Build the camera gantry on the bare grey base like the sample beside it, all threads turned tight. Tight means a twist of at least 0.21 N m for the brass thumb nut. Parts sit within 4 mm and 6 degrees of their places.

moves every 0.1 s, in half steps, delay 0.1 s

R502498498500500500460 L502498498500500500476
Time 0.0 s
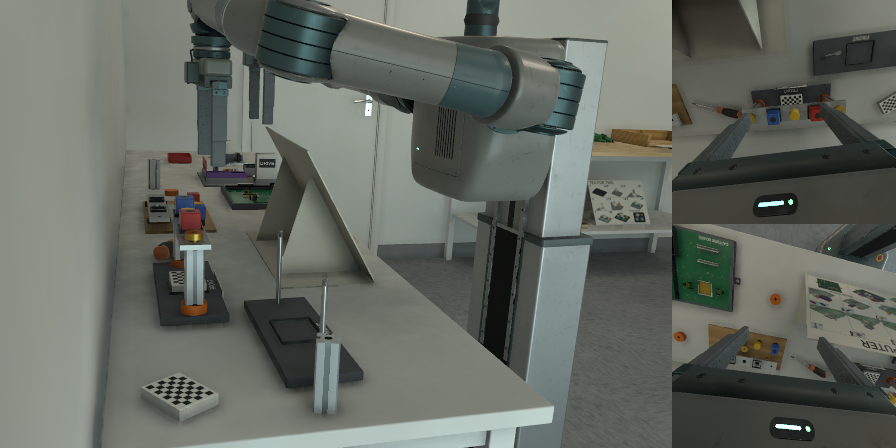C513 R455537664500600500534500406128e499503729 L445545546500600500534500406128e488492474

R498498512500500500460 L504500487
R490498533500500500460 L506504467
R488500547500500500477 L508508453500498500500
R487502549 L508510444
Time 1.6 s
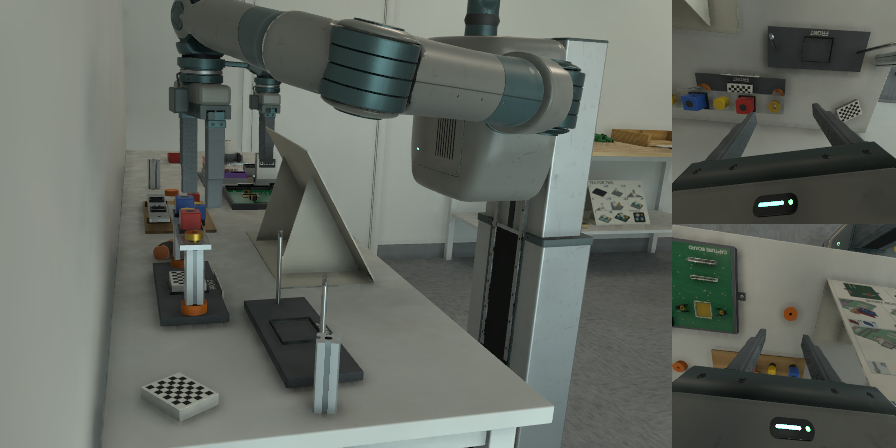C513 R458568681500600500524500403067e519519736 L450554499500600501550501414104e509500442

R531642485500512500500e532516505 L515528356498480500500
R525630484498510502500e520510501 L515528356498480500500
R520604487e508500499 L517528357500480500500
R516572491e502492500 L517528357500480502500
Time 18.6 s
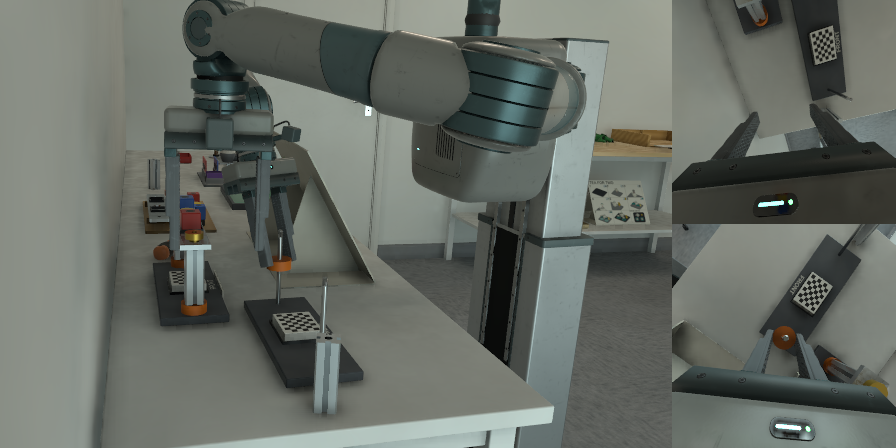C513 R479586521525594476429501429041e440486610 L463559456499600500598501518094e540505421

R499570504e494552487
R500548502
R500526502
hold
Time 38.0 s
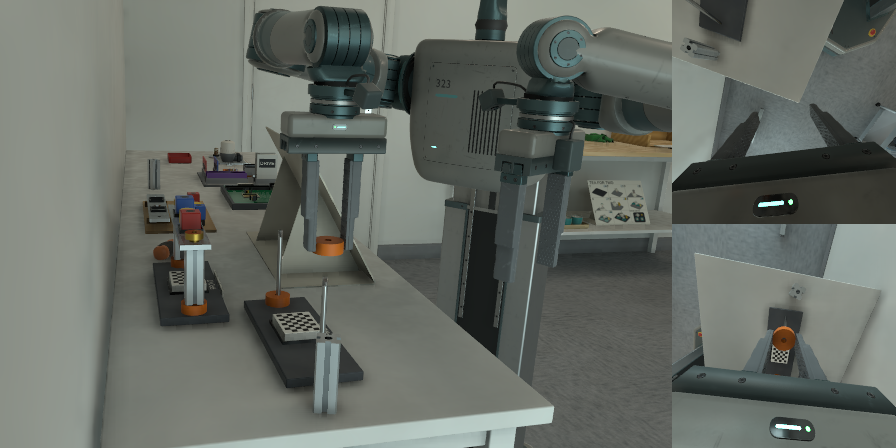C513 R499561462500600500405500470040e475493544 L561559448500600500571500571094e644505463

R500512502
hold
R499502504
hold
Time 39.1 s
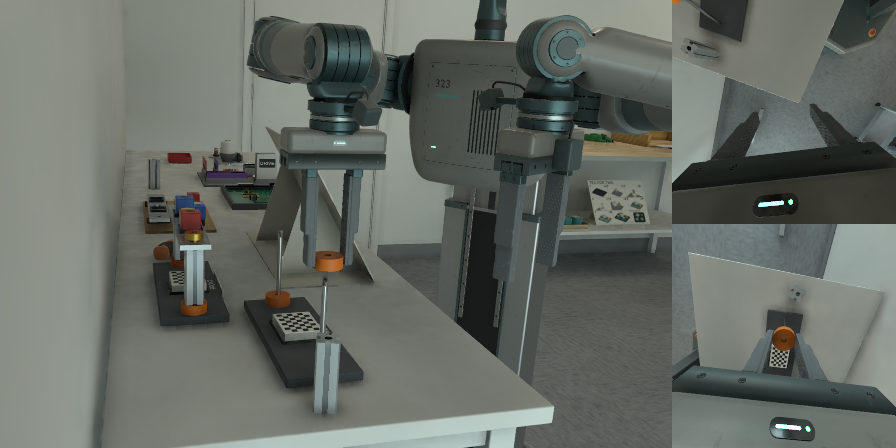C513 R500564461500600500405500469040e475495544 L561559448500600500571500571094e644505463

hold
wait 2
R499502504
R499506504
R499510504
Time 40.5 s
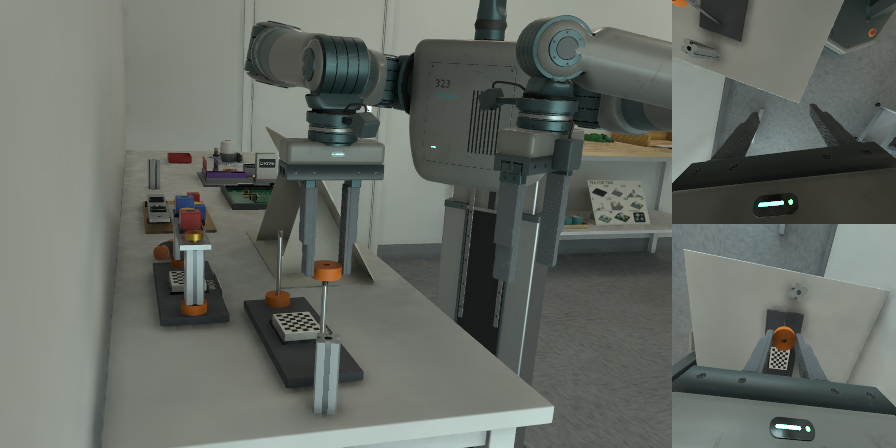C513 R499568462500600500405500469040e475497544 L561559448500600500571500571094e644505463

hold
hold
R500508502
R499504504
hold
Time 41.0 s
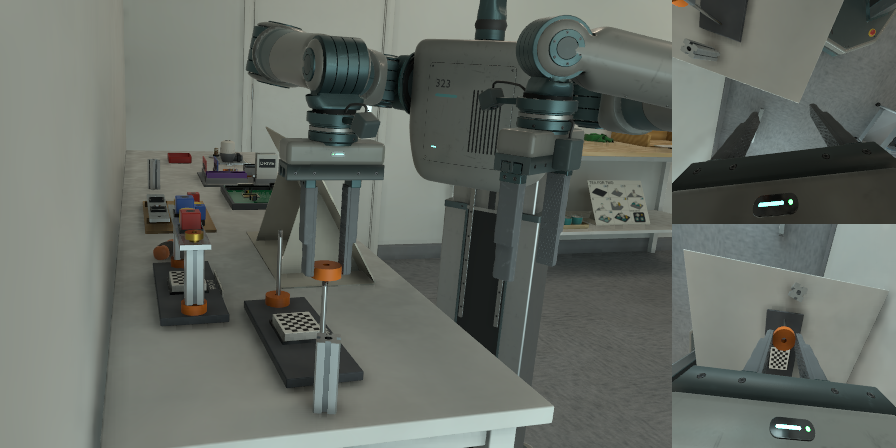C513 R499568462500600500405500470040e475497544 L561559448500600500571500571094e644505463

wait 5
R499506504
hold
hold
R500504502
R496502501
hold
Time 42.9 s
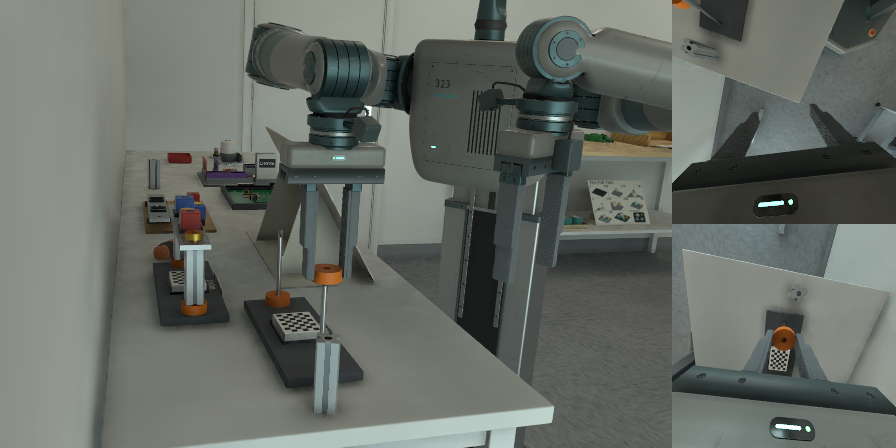C513 R499569461500600500405500469040e475497544 L561560447500600500571500571094e644505463

R496504511
R496506510
R499506508
R501504506
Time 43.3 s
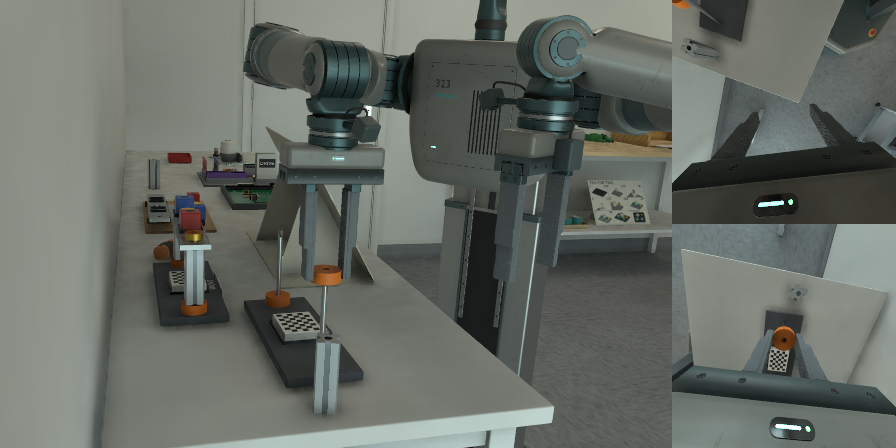C513 R499569461500600499405499469040e474498544 L561559448500600500571500571094e644505463

hold
hold
hold
R501520506
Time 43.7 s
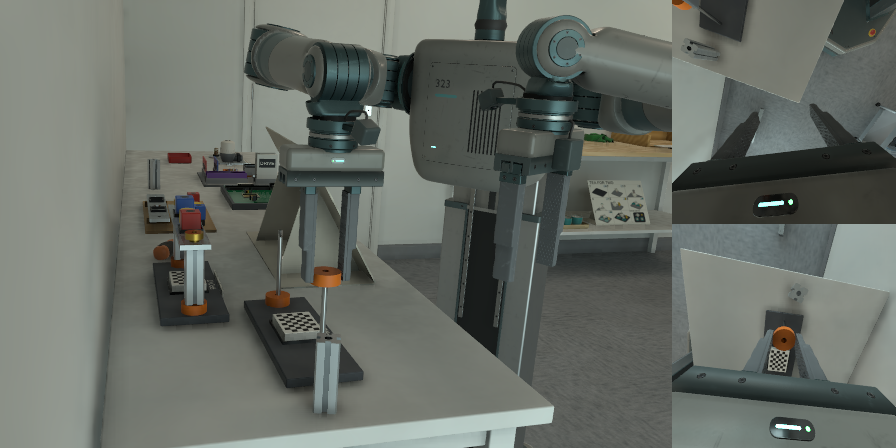C513 R499570461500600499405500469040e474498544 L561559448500600500571500571094e644505463

R501542506
R501570508
R501588508
R501598508
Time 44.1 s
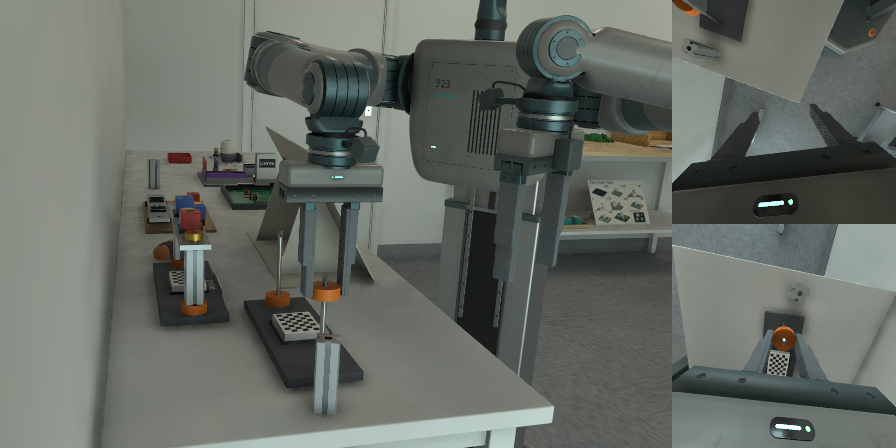C513 R499577461500600499405499469039e474501544 L561559448500600500571500571094e644505463

R501602508
R501598506
R501590506
R501570504
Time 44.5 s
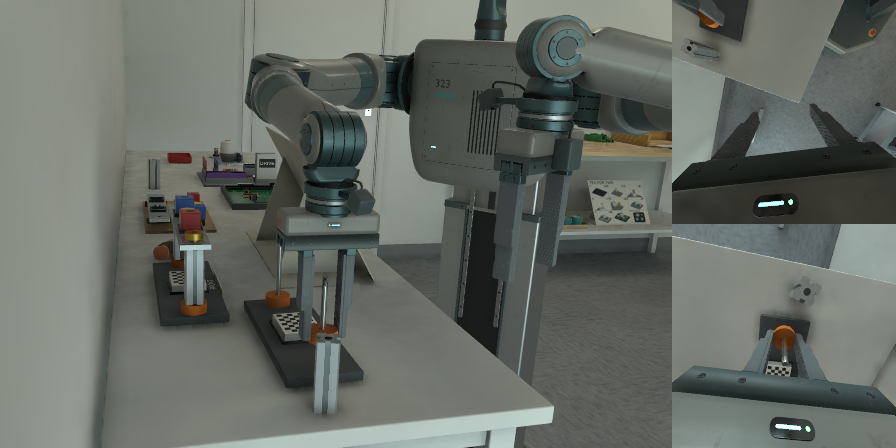C513 R499592462500600500405500469038e475510543 L561559448500600500571500571094e644505463

R501548506
R499526506
hold
hold
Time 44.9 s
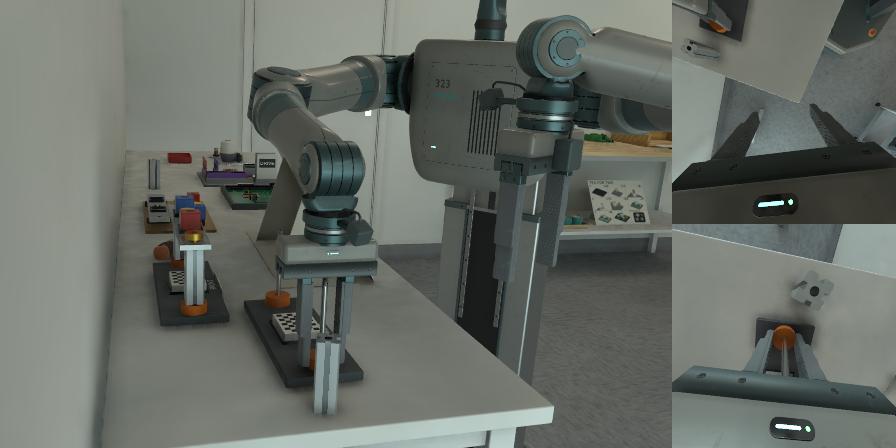C513 R499600462500600500405500469038e476516543 L561559448500600500571500571094e644505463

hold
R501500504500500500518
hold
hold
hold
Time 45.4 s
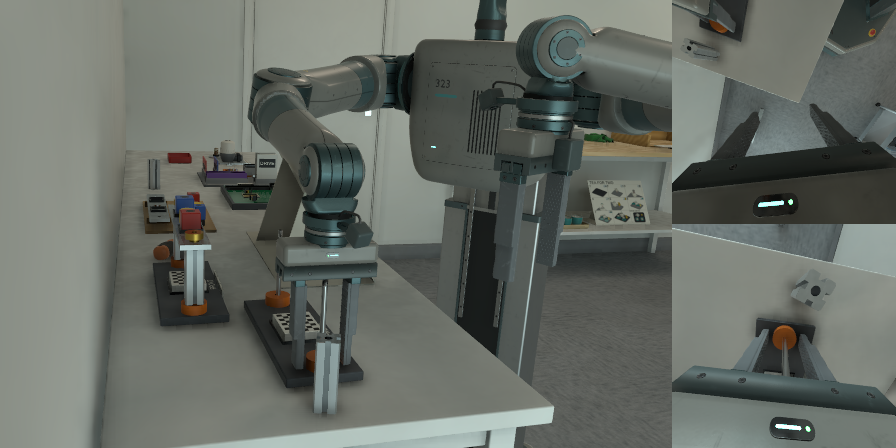C513 R499601462500600500405500469056e476516543 L561559448500600500571500571094e644505463

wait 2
R499494504
R499476504
R499452504
R499414504
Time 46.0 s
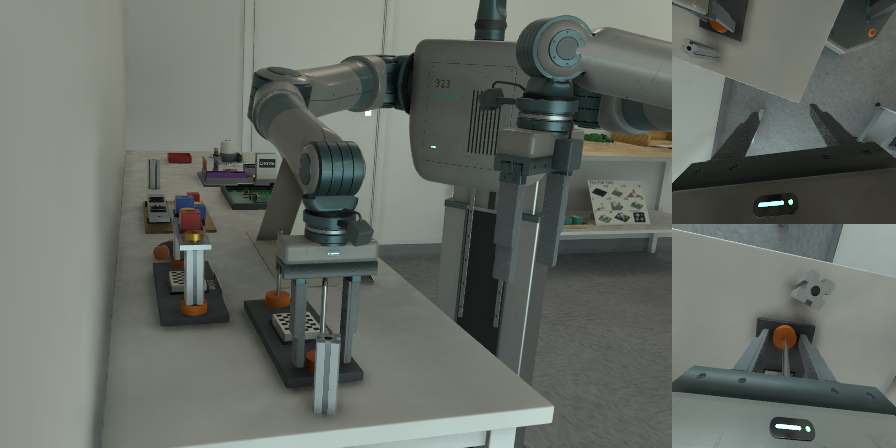C513 R499599462500600500405500469056e476516543 L561559448500600500571500571094e644505463

R497384506
R493364517
R488360532 L495498503500500500460
R477374561 L477500502500498500500
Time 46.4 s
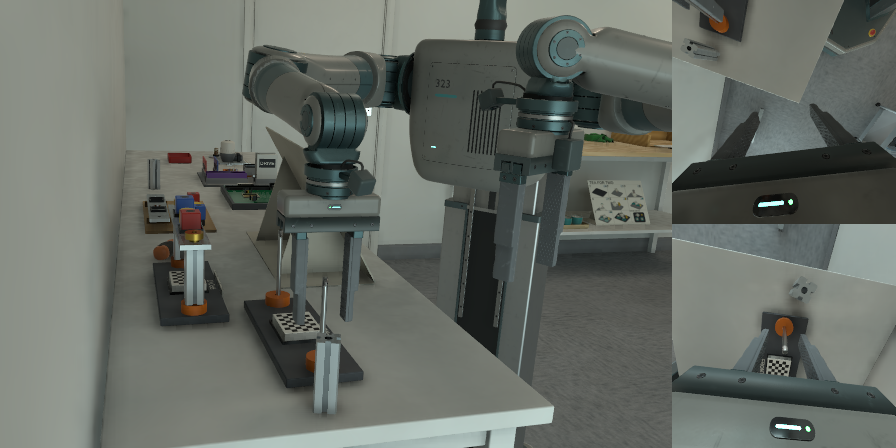C513 R499582463500600499405499469056e474507544 L561559448500600500571500571094e644505463

R465396587500498498500 L454504498500492500500
R454424612502496498500 L420510494500480500500
R446450627502494498500 L396514492498468500500
R442470636502494500500 L380516489498456500500
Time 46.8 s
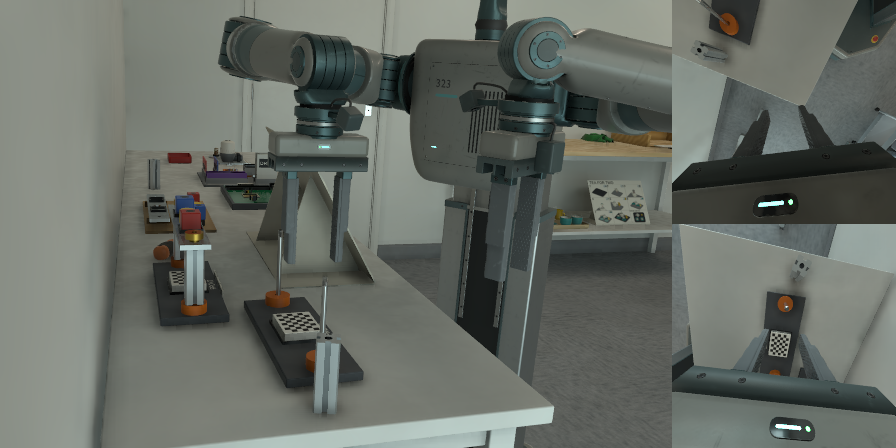C513 R493566475500600499405499468056e461495553 L553561447500600501566500575054e638505462

R441482640502494500500e400480606 L378516489498452500500
R443486642502494498500e406486611 L376516489498450500500
R445490643502492498500e413488615 L378516491498448502500
R443490642502492498500 L378518491498448502500
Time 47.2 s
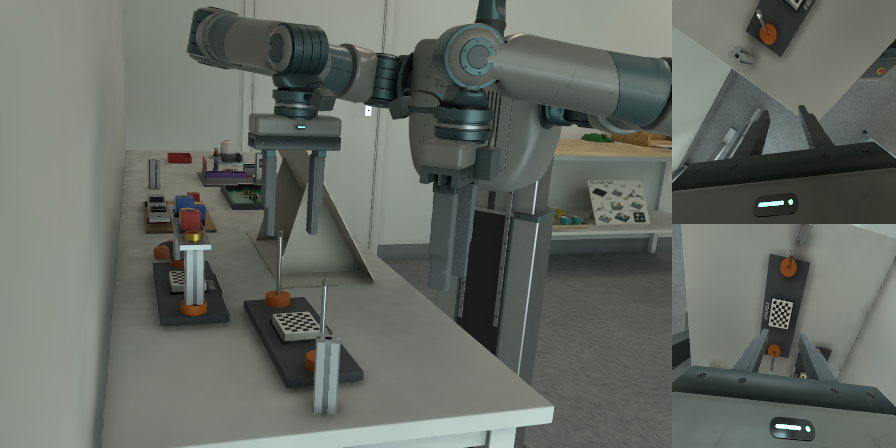C513 R484563496500600499406499465056e445491570 L534563444501600501545499589054e619506461

R443492642502492498500 L378518491498448502500
R442492644502492498500 L376522489498448502500
R442492644 L378526489498450502500
R443490642502494500500 L394536492498460502500
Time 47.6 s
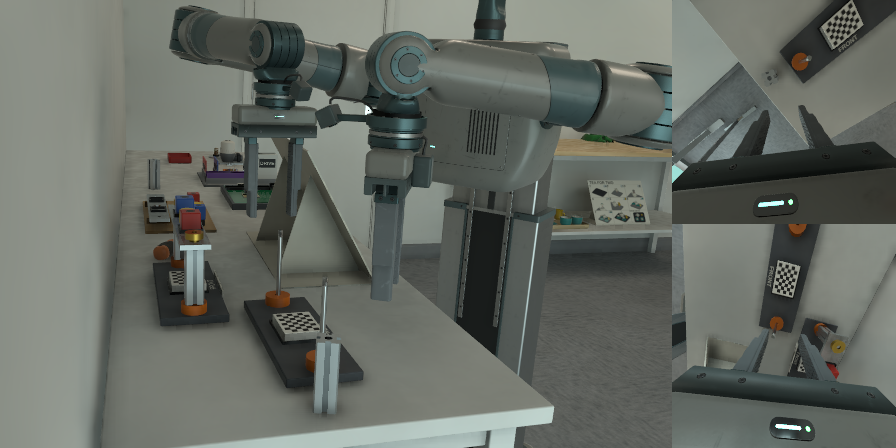C513 R475562518500600499408500461056e432490589 L515567442501600500518499598054e599506464

R443490640502494500500 L414546493498472502500
R445490641502492500500e459506641 L446550495
R445490641502492498500e469506643 L472546497
R445490641502492498500 L492532499
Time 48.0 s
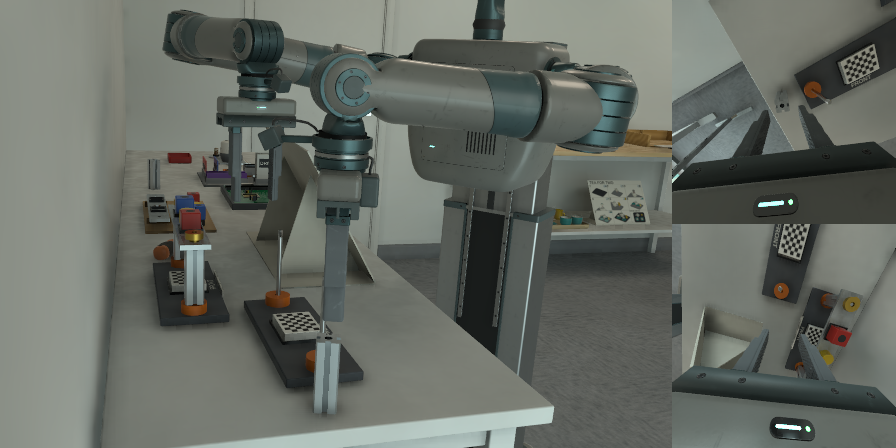C513 R465560540500600499410499457056e424490612 L501574441501600500503500600054e583509469

R445490639502492500500 L500518500
R445490639502492500500
R445490639502494500500
R445490639502494500500
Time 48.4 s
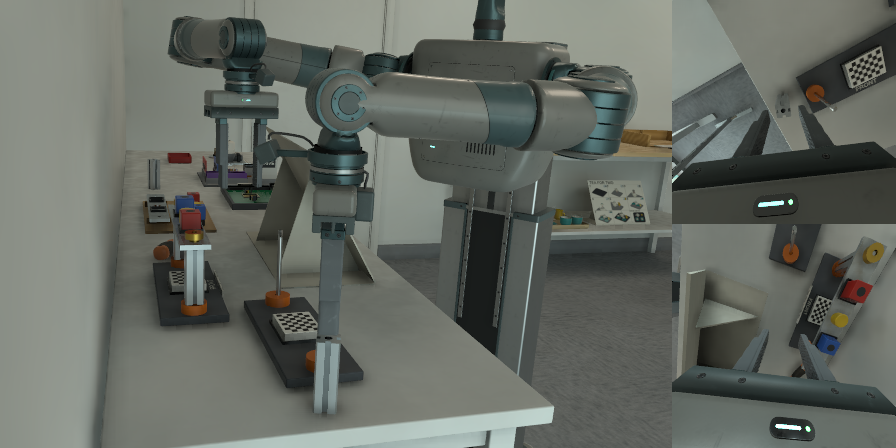C513 R456559562500600499412500453056e420492636 L500577441500600500503500600054e581512470

R446492637502494500500
R448500633e527528647
R452508622502496500500
R465518593
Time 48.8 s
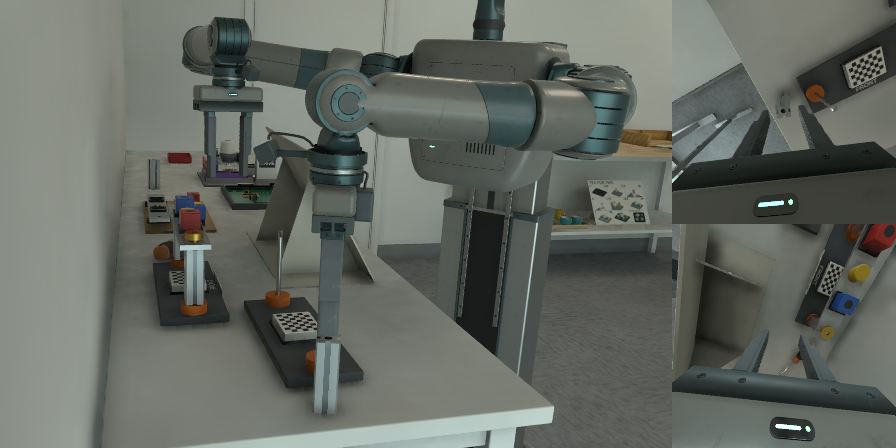C513 R447558583500600499413500451056e422497662 L500577441500600500503500600054e581512470

R477522561
R490518533
hold
hold
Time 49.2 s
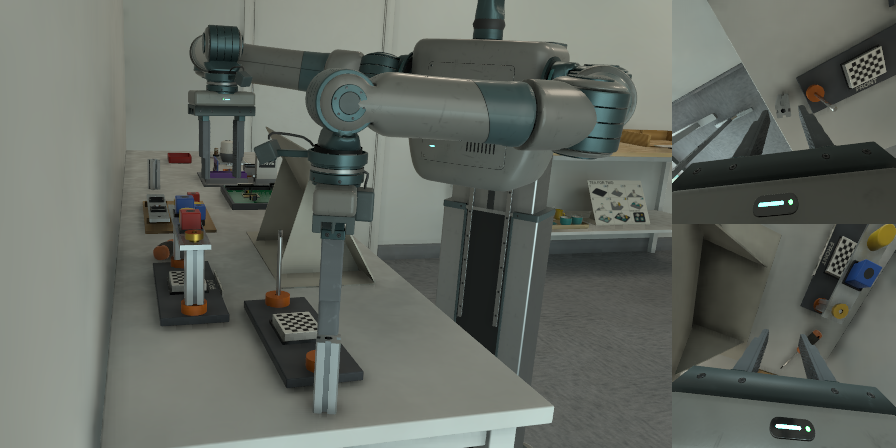C513 R443561593500600500413500450056e426501676 L500577441500600500503500600054e581512470

hold
hold
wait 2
R505498497 L506498499
hold
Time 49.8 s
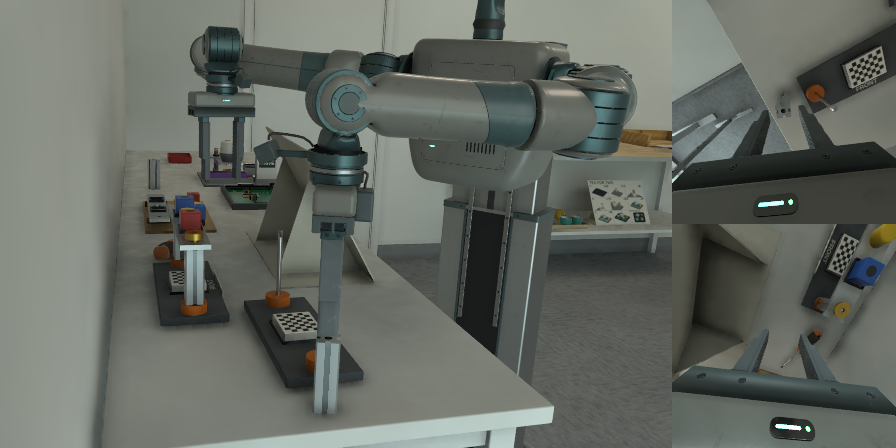C513 R443562593500600500413500450056e427501677 L500577441500600500503500600054e581512470

R505498497 L506498499
hold
hold
R502498502500500500497 L504502501
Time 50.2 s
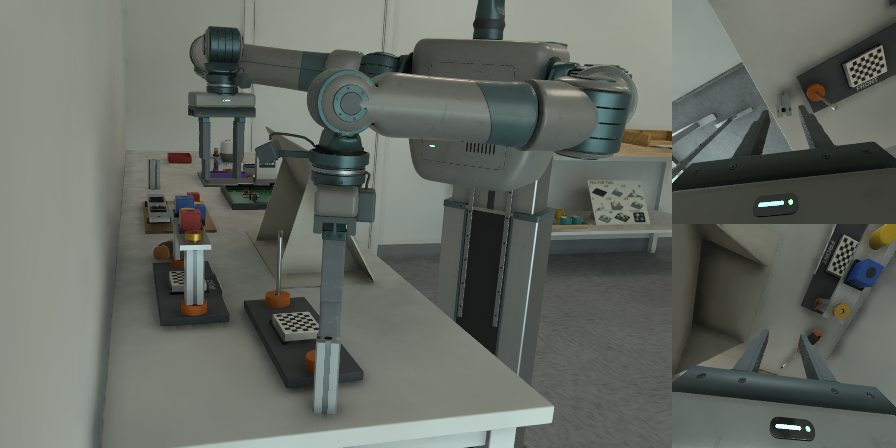C513 R443562593500600500413500450056e426501676 L501577441500600500503500600054e582512470

R497502520 L504516501502498500500
R489508543 L502534500
R474516577502500502500 L502554500
R463524605 L502566502
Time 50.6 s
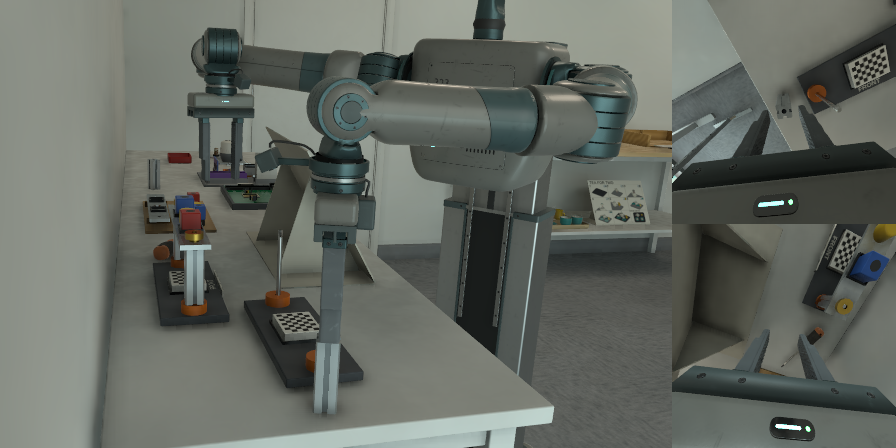C513 R441563596500600500413500450053e427502679 L501580440500600500502500600054e581513470

R456528624504498503500 L502562502
R452530634506496503500 L504546503
R452530636507496505500 L504526501
R452530638509496508500e579538597 L504512499500500500460
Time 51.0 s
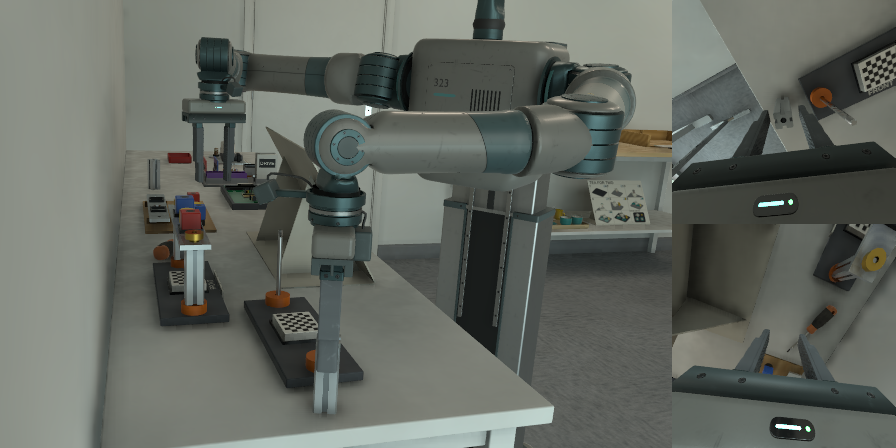C513 R434567615499600502414500449053e437508696 L501590441500600501502499600054e581518470

R450528637511496508500e579540593 L504502499500500500460
R450526637511494508500 L502500500500500500463
R447522639511494508500
R445518639511494508500 L502498500
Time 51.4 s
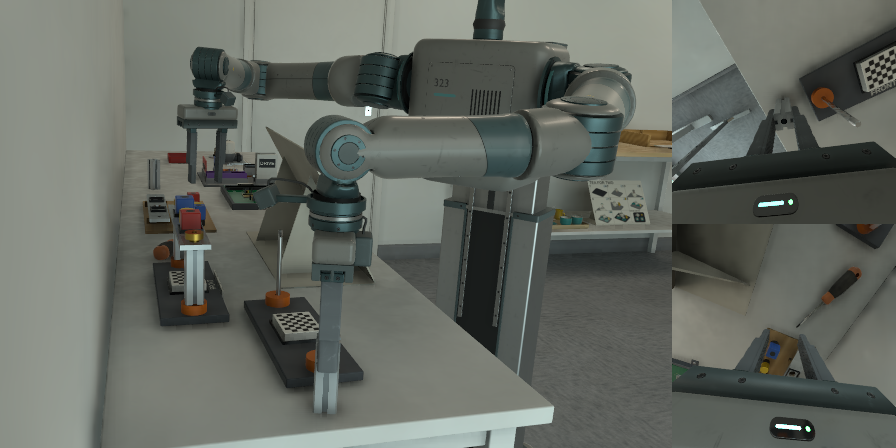C513 R426572637495600506415499447053e450514712 L501590441500600501502499600029e581519471

R445514639511496508500 L502486500
R443510640511496508500e572492555 L504470501
R441504640511494508500e568486550 L504438503
R441500640511494508500e563492544 L503408507500498500500
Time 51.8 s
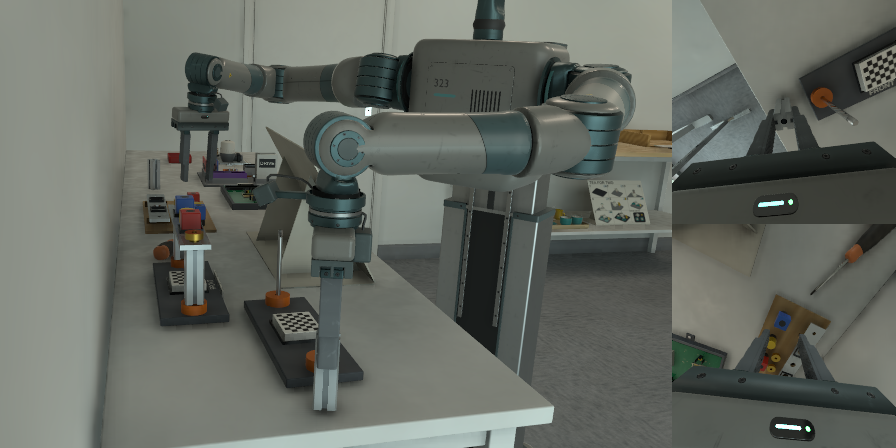C513 R416575658492599511417499444053e463516723 L501588441500600501502499600029e580518471

R441494640511494508500e557494536 L501384516500490500500
R439492640511494508500e548494529 L499372528500482500500
R438490637511494508500e544496526 L499370542500472500500
R438488635509494508500e533496518 L499374555500466500500
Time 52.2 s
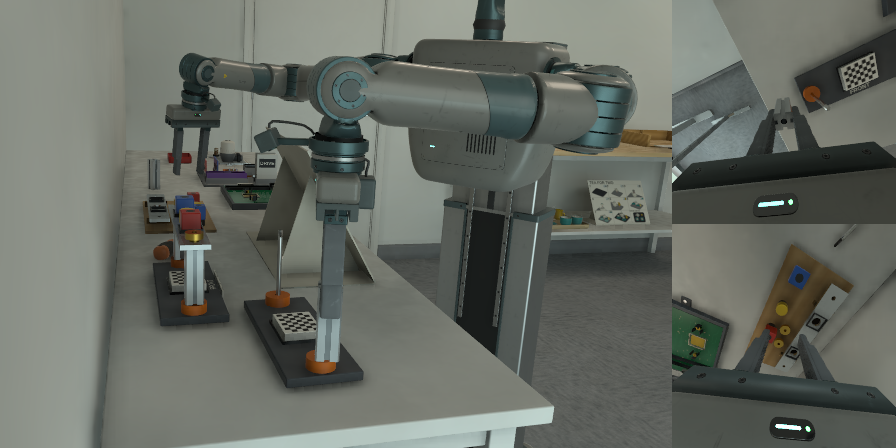C513 R406575680488598516419499441053e473515730 L500571443500600500496500600029e581510470

R438486637511496508500e528494515 L498382569500462500500
R438486637511496508500e522492512 L499394577500464500500
R436488637510496510500e519496509 L499416575500470500500
R436488635510494510500e511492506 L501442565500478500500
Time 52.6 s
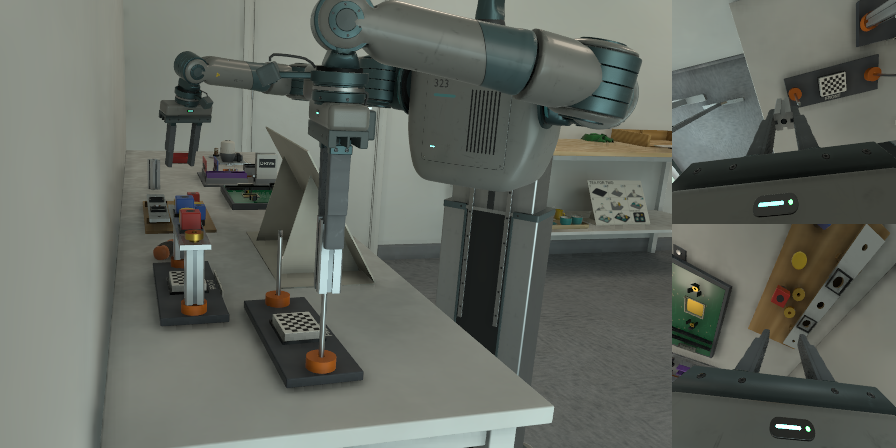C513 R396573701484597520421500439053e478514733 L500553454500600500477500597029e582500469

R436486635510494510500e506494503 L500474547502486500500
R438486635511494508500e498492500 L501500531
R438486635511494508500e492494497 L504514515
R436488635511494508500e483498491 L503516507
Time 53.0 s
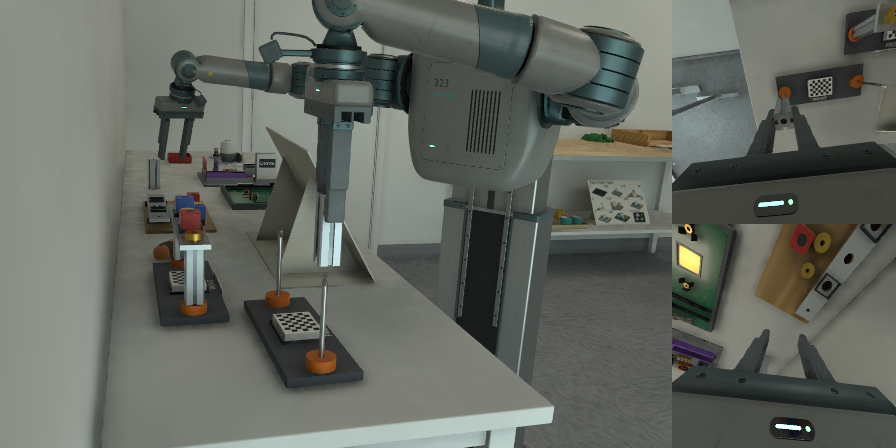C513 R386571723480595524423499437053e480513734 L499549461500600500469500595029e583497470

R436486635510494510500e477494490 L504510503
R436486635510496510500e468498484
R436488635509496508500e457494478 L504504501
R434488633509496508500e448498471
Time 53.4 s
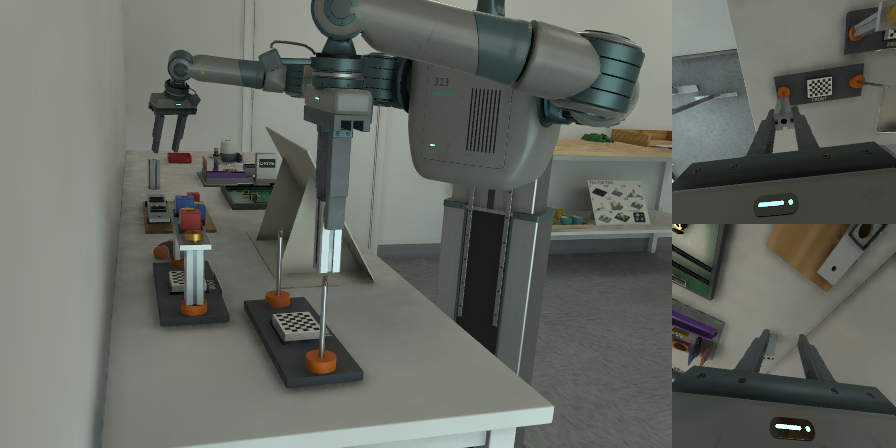C513 R375570744475593528424500434053e478513733 L499551462500600500469500595029e583498469

R437494631e435496462
R438500625507498505500e423498452 Le496498501
R449514605505498505500e421502450
R460524576e431506452
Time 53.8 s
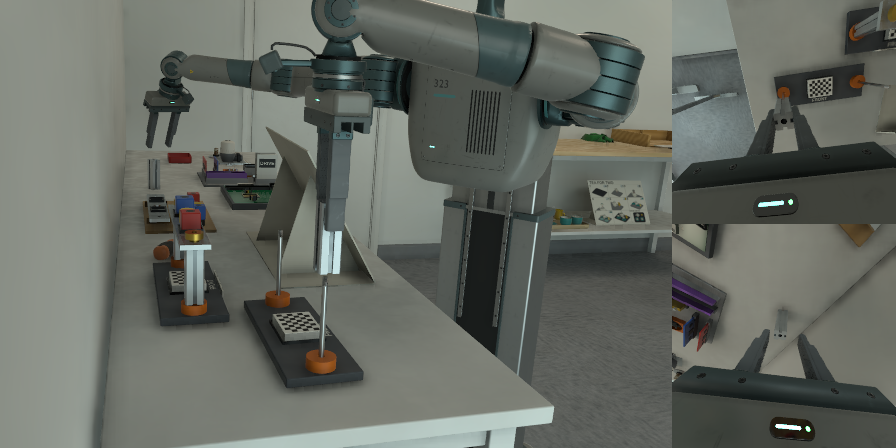C513 R365570765473591530426500433053e469512728 L499552461500600500469500595029e583499469

R478534547e451514465
R488534522
R495526507
hold
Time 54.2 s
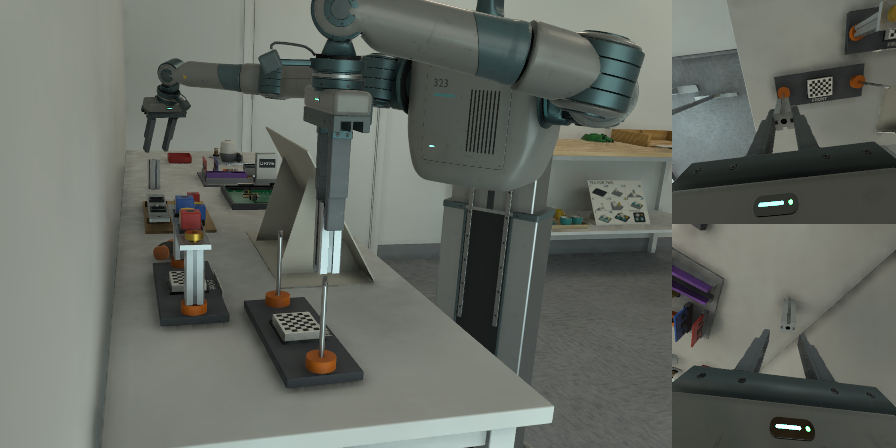C513 R361575773472591531426500433053e461513722 L499551461500600500469500595029e583498469

hold
R502498498
hold
hold
hold
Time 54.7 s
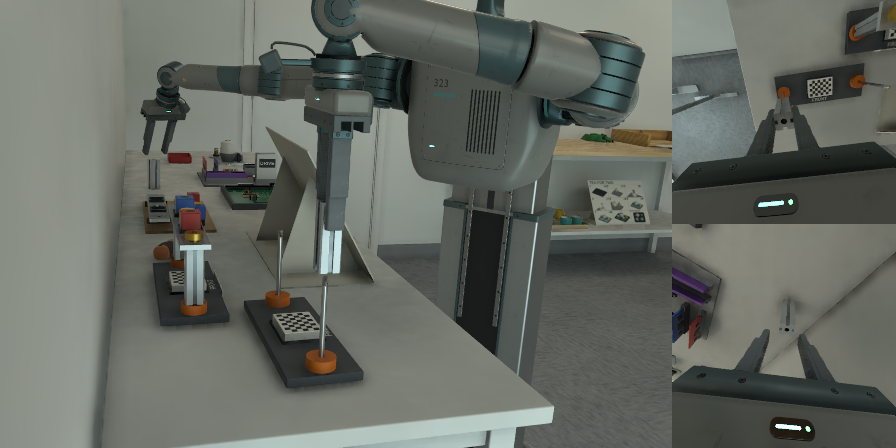C513 R361576773471591531426500433053e460514722 L499551461500600500469500595029e583498469

L500502500
L498506500
L498508500
L500510500
L502510500498500500500
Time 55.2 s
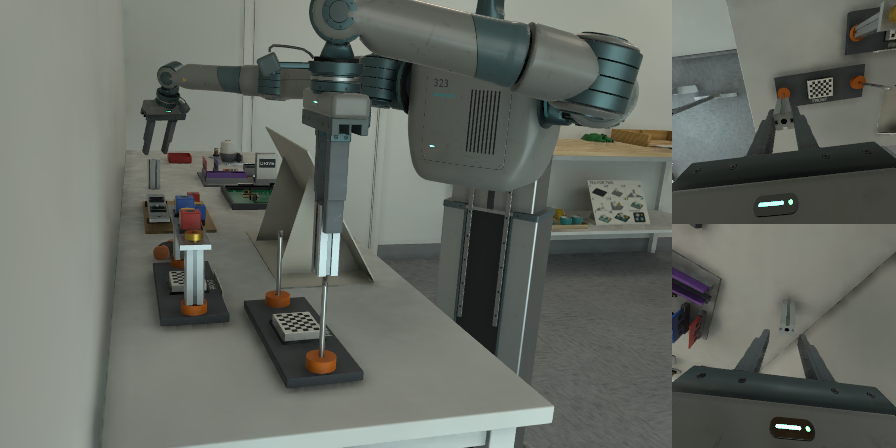C513 R361576773471591531426500433053e460514722 L499552461500600500469500595029e583499469

L504512501
L504512501
L504510501
L504506501
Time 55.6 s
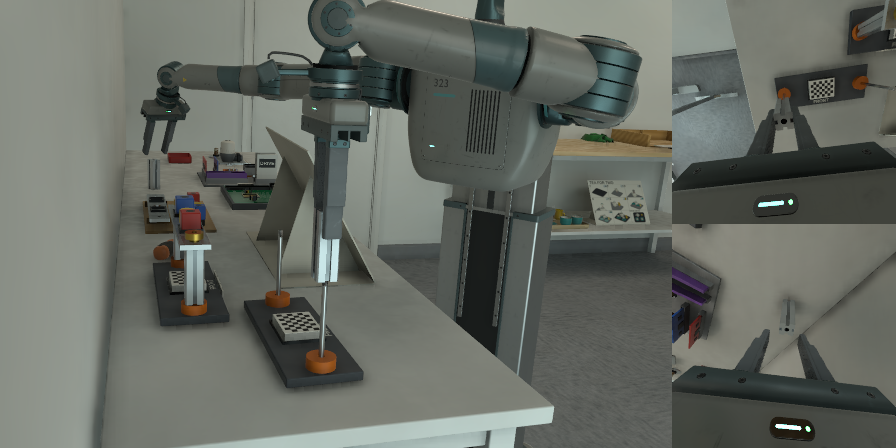C513 R361576773471591531426500433053e460514722 L499555461500600500469500595029e583500469

hold
hold
hold
L502516500
L502536500
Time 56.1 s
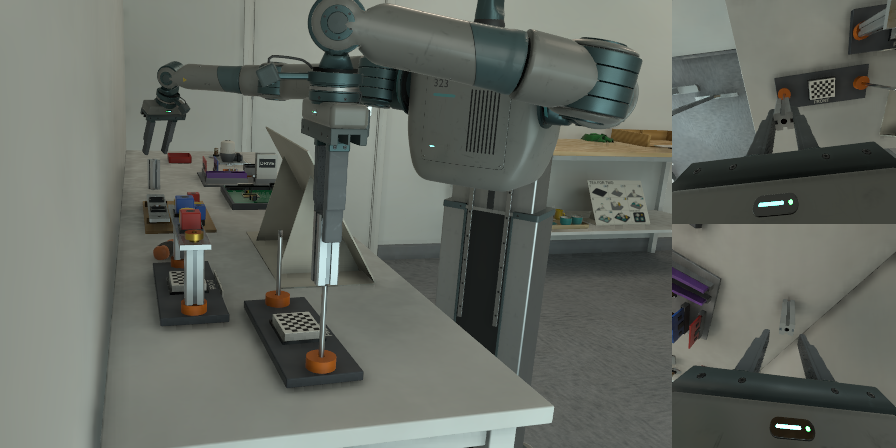C513 R361576773471591531426500433053e460514722 L499555461500600500469500595029e583501469

L502560500
L502576500
L504588501
L502590502
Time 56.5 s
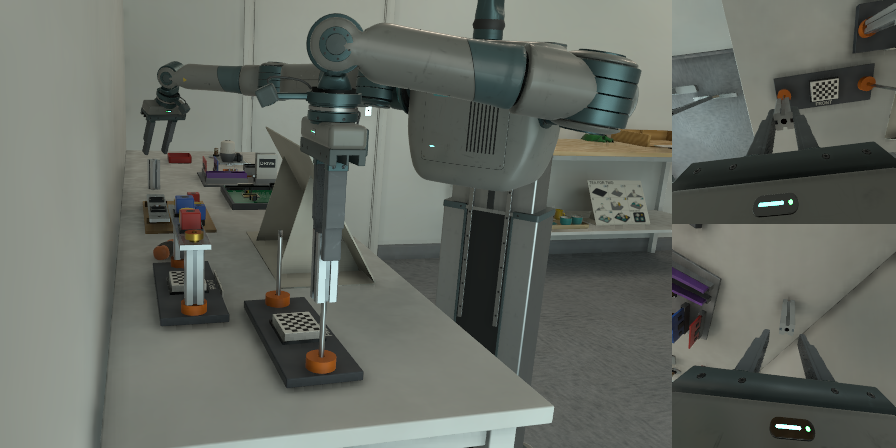C513 R361576773471591531426500433053e460514722 L499561461500600500469500595029e583505469

L502586502
L502576502
L502560500
L502540500
